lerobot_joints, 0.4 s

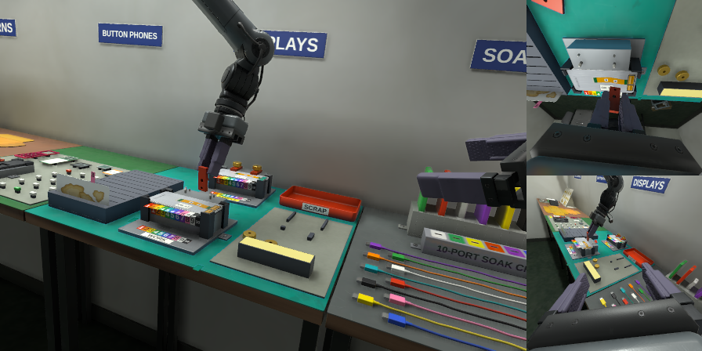R joints -66 48 -24 143 9 7 154, 173 -88 250, 68 68 -26, 72 -58 38, 94. L joints 91 40 -128 93 -73 13 -56, 377 330 134, -40 12 -91, -27 -96 0, 20. Torso joints 592. Base. Camera -270 28 316, 93 26 -25, 29 -95 10
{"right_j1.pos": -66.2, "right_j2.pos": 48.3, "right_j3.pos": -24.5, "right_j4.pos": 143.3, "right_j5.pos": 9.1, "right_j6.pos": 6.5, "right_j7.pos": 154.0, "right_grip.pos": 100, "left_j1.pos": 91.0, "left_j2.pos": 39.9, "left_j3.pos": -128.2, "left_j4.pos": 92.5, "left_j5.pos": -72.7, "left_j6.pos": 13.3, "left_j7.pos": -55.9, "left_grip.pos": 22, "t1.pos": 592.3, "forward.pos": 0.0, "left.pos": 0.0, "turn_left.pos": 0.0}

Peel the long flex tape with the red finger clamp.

{"right_j1.pos": -66.5, "right_j2.pos": 48.5, "right_j3.pos": -24.4, "right_j4.pos": 143.7, "right_j5.pos": 9.2, "right_j6.pos": 6.3, "right_j7.pos": 153.8, "right_grip.pos": 100, "left_j1.pos": 93.7, "left_j2.pos": 50.8, "left_j3.pos": -133.2, "left_j4.pos": 88.5, "left_j5.pos": -71.5, "left_j6.pos": 14.2, "left_j7.pos": -64.5, "left_grip.pos": 0, "t1.pos": 590.0, "forward.pos": 0.0, "left.pos": 0.0, "turn_left.pos": 0.0}
